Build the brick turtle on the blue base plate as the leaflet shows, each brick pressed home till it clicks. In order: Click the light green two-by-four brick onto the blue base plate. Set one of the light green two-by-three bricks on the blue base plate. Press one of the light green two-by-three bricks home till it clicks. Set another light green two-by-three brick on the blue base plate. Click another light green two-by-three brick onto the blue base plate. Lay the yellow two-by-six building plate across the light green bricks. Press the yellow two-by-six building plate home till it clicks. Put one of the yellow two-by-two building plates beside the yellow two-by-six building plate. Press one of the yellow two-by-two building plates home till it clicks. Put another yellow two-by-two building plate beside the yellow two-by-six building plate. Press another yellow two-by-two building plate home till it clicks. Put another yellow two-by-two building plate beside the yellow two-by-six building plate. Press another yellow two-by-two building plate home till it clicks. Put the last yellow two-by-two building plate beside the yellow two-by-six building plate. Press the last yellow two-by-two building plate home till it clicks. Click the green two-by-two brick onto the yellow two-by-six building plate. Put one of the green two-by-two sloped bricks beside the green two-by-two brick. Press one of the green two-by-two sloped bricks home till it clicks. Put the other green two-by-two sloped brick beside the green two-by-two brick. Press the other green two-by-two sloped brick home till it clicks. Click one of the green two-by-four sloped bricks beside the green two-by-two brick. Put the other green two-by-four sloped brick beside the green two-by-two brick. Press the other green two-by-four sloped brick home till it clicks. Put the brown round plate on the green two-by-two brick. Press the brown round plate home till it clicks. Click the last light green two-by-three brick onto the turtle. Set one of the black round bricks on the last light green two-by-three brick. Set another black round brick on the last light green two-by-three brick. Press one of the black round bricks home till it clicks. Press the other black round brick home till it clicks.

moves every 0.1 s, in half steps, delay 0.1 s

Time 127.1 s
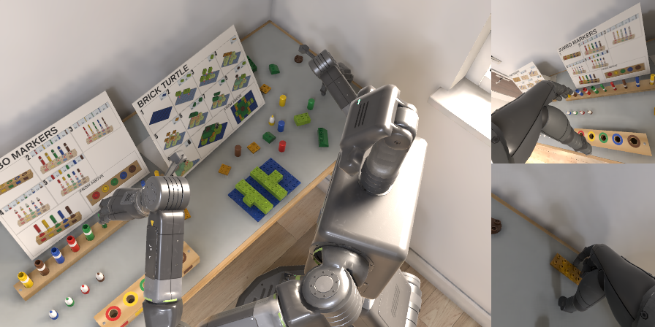C558 R587861552500600500576500565042t515506622i515583618m506544575r490540566l479539559e604820465 L444782386500600500595500468096t515512623i521394624m504394625r487393622l472396602e470775310

R509492505t501510487i501497493
R511492506t500505493i500498498
R511492506t499502498i500499499r500500499
R511492506t500501499i500499500
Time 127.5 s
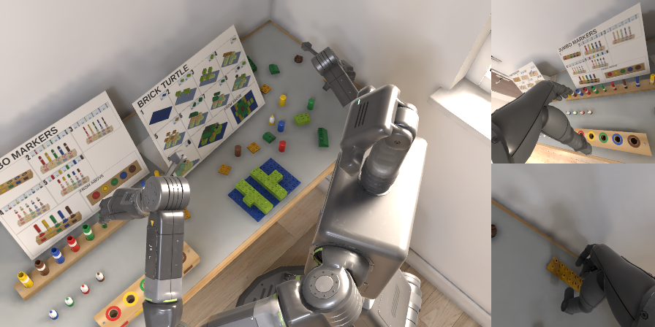C558 R589859554500600500576500565028t516517607i516577607m506544575r490540566l479539559e605820466 L444782386500600500595500468096t515512623i521394624m504394625r487393622l472396602e470775310

R509492505e510494507
R509492505
R505494503
hold
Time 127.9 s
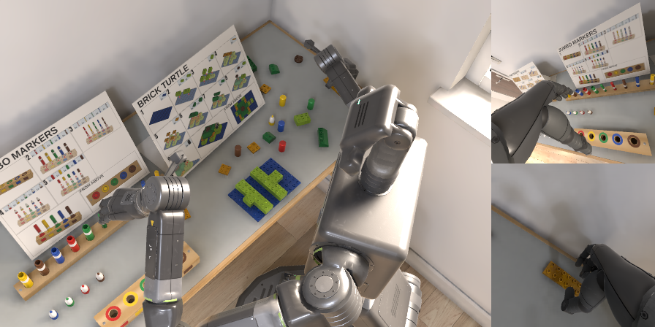C558 R591858555500600500576500565027t516518607i516576608m506544575r490540566l479539559e607819467 L444782386500600500595500468096t515512623i521394624m504394625r487393622l472396602e470775310

hold
hold
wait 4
R496524498502508501500
R496546500502516501500
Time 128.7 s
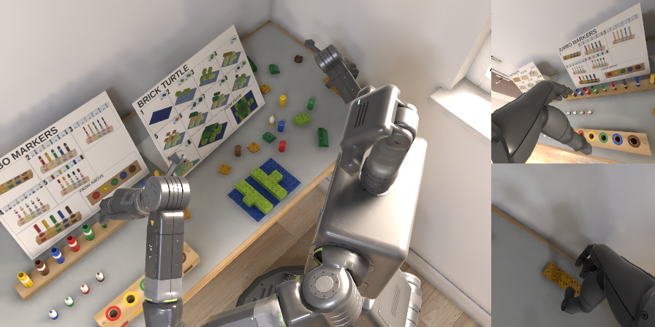C558 R591860555500600500577500564027t516518607i516576608m506544575r490540566l479539559e606819467 L444782386500600500595500468096t515512623i521394624m504394625r487393622l472396602e470775310

R496550498500514500500
R497530501
R501514498
hold
